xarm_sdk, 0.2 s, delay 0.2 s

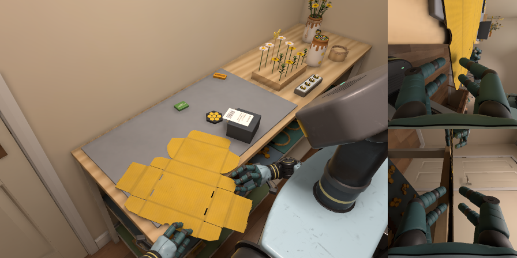R 349 -181 10, 48 88 0, 0 0 100, 22, tips 19 -19 131, 19 19 131, -19 19 131, -19 -19 131. L 342 97 13, 14 -90 -40, 6 -40 91, 23, tips 19 20 131, 19 -20 131, -19 -20 131, -19 20 131. Base. Camera 40 360 846, 51 -52 -69, -72 -70 0
right.set_servo_cartesian([348.6, -181.0, 9.9, 90.0, 0.0, 151.3])
right.set_gripper_position(167)
right.move_thumb(18.6, -18.8, 131.4)
right.move_index(18.6, 19.4, 131.0)
right.move_middle(-18.6, 19.4, 131.0)
right.move_ring(-18.6, -19.4, 131.0)
left.set_servo_cartesian([342.3, 96.7, 13.0, 113.8, 0.1, 8.7])
left.set_gripper_position(179)
left.move_thumb(18.6, 19.7, 131.0)
left.move_index(18.6, -19.9, 130.8)
left.move_middle(-18.6, -19.7, 131.1)
left.move_ring(-18.6, 19.8, 130.8)
base.move(0.0, 0.0, 0.0)

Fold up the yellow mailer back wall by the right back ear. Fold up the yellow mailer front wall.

right.set_servo_cartesian([359.6, -160.8, 10.5, 90.2, -0.1, 151.2])
right.set_gripper_position(38)
right.move_thumb(18.6, -8.8, 131.4)
right.move_index(18.6, 11.3, 130.9)
right.move_middle(-18.6, 11.3, 130.9)
right.move_ring(-18.6, -11.4, 131.0)
left.set_servo_cartesian([348.9, 81.2, 13.2, 113.9, 0.0, 8.7])
left.set_gripper_position(72)
left.move_thumb(18.6, 11.3, 131.0)
left.move_index(18.6, -13.5, 130.7)
left.move_middle(-18.6, -11.5, 131.0)
left.move_ring(-18.6, 13.3, 130.7)
